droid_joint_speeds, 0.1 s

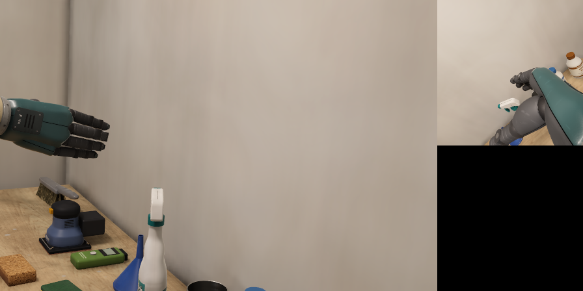R joints 68 128 -26 137 71 -66 145, 356 -422 1309, 96 8 -27, 6 -100 -7, 96, tips 15 -12 123, 21 106 124, 4 106 125, -13 107 122, -28 104 102. Torso joints 649. Camera -534 -883 1492, 95 22 -20, 24 -97 8

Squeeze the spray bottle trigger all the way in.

[0.00, -0.01, 0.00, 0.01, -0.01, -0.01, 0.03, 0.00, 0.000, 0.000, 0.000, 0.000, 0.000, 0.000, 0.000, 0.000, 0.000, 0.000, 0.000, 0.000, 0.000, 0.000, 0.000, 0.000]
